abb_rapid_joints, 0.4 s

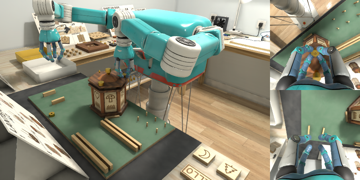R joints 88 54 -60 90 97 -104 3, 497 -216 206, -1 0 -100, 60 80 -1, 30, tips 0 -22 123, 21 0 123, 0 22 123, -21 0 123. L joints 90 36 -60 119 -81 100 -158, 323 63 170, -1 0 -100, -17 99 0, 16, tips 0 15 123, 15 0 123, 0 -14 123, -15 0 123. Torso joints 378. Base. Camera 836 662 524, -61 -63 -48, -73 68 2
T_ROB_R: MoveAbsJ [88.0,53.6,-60.0,90.5,97.0,-103.5,3.3], vmax, fine, tool0;
T_ROB_R: g_MoveTo 30.1;
T_ROB_R: Set_thumb [0.0,-21.8,123.0];
T_ROB_R: Set_index [21.5,0.0,123.1];
T_ROB_R: Set_middle [0.0,21.7,123.3];
T_ROB_R: Set_ring [-21.2,0.0,123.2];
T_ROB_L: MoveAbsJ [89.8,36.0,-60.2,119.5,-81.2,99.5,-157.9], vmax, fine, tool0;
T_ROB_L: g_MoveTo 16.0;
T_ROB_L: Set_thumb [0.0,15.3,122.9];
T_ROB_L: Set_index [14.7,0.0,122.8];
T_ROB_L: Set_middle [0.0,-14.1,122.6];
T_ROB_L: Set_ring [-14.8,0.0,122.9];
Set_torso [378.3];
Set_base [0.0,0.0,0.0];

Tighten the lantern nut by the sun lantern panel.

T_ROB_R: MoveAbsJ [88.0,53.6,-59.9,90.4,97.0,-103.6,3.3], vmax, fine, tool0;
T_ROB_R: g_MoveTo 30.3;
T_ROB_R: Set_thumb [0.0,-21.5,123.6];
T_ROB_R: Set_index [21.9,0.0,123.6];
T_ROB_R: Set_middle [0.0,22.0,123.6];
T_ROB_R: Set_ring [-21.4,0.0,123.4];
T_ROB_L: MoveAbsJ [89.9,36.0,-60.1,119.4,-81.1,99.6,-158.6], vmax, fine, tool0;
T_ROB_L: g_MoveTo 24.9;
T_ROB_L: Set_thumb [0.0,20.3,122.4];
T_ROB_L: Set_index [19.4,0.0,122.2];
T_ROB_L: Set_middle [0.0,-18.7,121.9];
T_ROB_L: Set_ring [-18.7,0.0,123.2];
